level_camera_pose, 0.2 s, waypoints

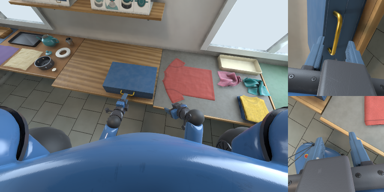R 173 651 245, -28 81 51, 88 0 47, 50. L -135 686 336, 16 42 89, -7 91 -41, 45. Base. Head 0 63. Camera 783, 0 89 46, 100 0 0
R543663311472581551588500547050 L466671334516542589493591459045 B500500500 E500500

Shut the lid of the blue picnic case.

R543663311472581552588500547050 L465666327515549586492587452060
